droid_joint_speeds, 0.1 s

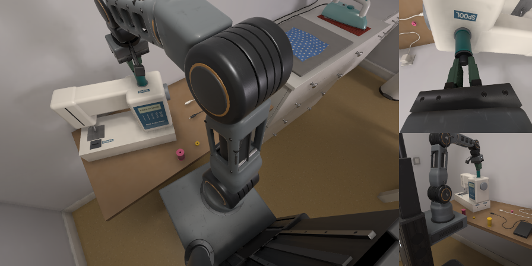R joints -10 4 97 -2 60 6, 507 76 360, 32 3 -95, -9 100 0, 15. Torso joints 454. Base. Camera -4 132 705, 44 -26 -86, -51 -86 0

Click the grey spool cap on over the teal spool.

[0.00, 0.00, 0.00, 0.00, 0.00, 0.00, 1.00, 0.000, 0.000, 0.000, 0.00]
